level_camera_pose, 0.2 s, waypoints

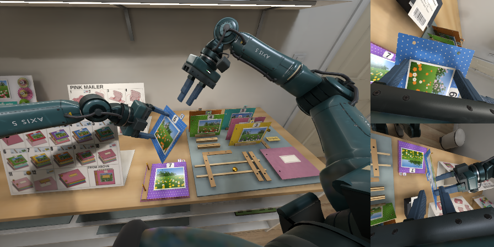R 1 184 370, -52 82 -23, -74 -57 -37, 28. L -101 293 371, 62 64 46, 53 -77 35, 94. Base. Camera 512, 0 61 80, 100 0 0
R500546343448582477426443463028 L475573343562564546553423535094 B500500500

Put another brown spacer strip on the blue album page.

R512556340459585467457450425028 L476586332529586541543450575084
